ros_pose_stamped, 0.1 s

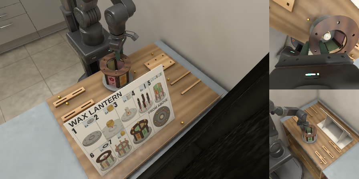R 404 -14 151, 1 0 -100, 58 -81 0, 35. Base. Camera 944 -339 760, -44 35 -83, 61 79 1
pose: {position: {x: 0.4037, y: -0.0136, z: 0.1512}, orientation: {x: 0.952, y: 0.306, z: 0.004, w: 0.001}}
gripper: {position: 0.0347}
base: {forward: 0.0000, left: 0.0000, turn_left: 0.000}

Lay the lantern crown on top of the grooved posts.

pose: {position: {x: 0.4034, y: -0.0143, z: 0.1474}, orientation: {x: 0.948, y: 0.317, z: 0.007, w: 0.005}}
gripper: {position: 0.0252}
